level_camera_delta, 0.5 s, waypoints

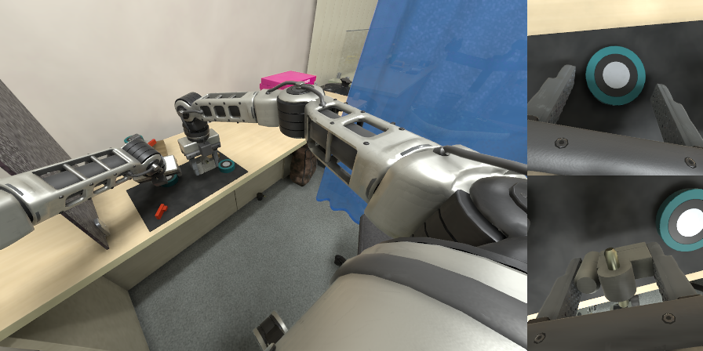R -197 380 469, -4 100 5, 77 0 64, 61. L -331 397 439, -26 79 55, 90 0 43, 76. Base. Camera 439, 0 67 75, 100 0 0

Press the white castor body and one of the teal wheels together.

R500500500501501500490 L494520514500500500500 B500500500
